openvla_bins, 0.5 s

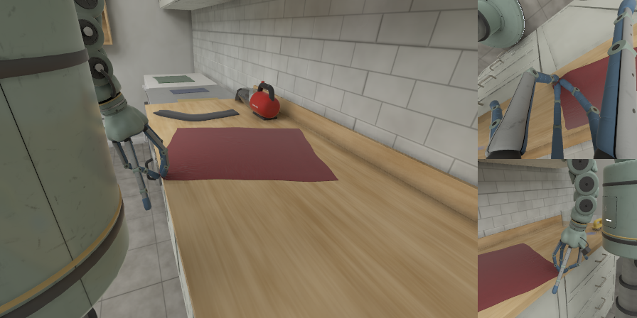R -214 39 658, 29 76 58, 84 -49 21, 6, tips 0 -5 192, 136 -44 168, 7 9 192, -7 9 192, -134 -44 170. Camera 1261, 3 -88 -47

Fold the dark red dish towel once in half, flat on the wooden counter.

131 121 125 124 125 133 0 128 129 128 128 128 128 125 123 128 132 123 128 128 128 128
